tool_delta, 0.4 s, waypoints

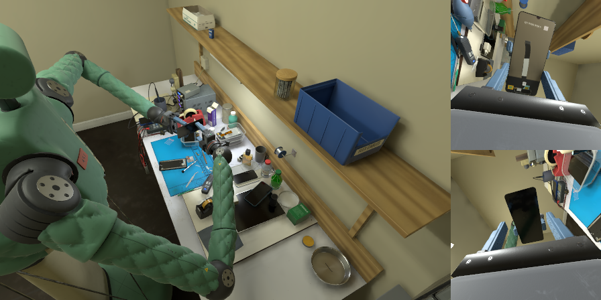R -128 798 953, -57 0 82, 0 100 0, 81. L -199 798 970, 81 0 -58, 0 -100 0, 67. Camera 1043, 0 70 72, 100 -1 0

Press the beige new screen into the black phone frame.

R499500521501500499500 L500500500500500500490
